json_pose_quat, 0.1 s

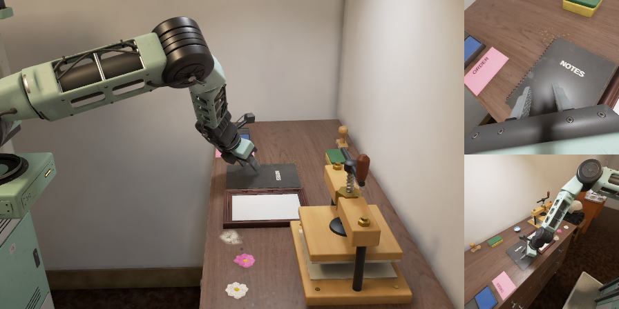R 713 337 41, 42 45 -79, 73 -68 0, 40. Camera 680 -853 625, -1 91 -42, 100 0 -3
{"arm": {"position": [0.713, 0.337, 0.041], "rotation": [0.129, -0.867, -0.376, -0.300], "gripper": 0.040}}

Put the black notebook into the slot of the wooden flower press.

{"arm": {"position": [0.718, 0.336, 0.029], "rotation": [0.127, -0.869, -0.372, -0.300]}}
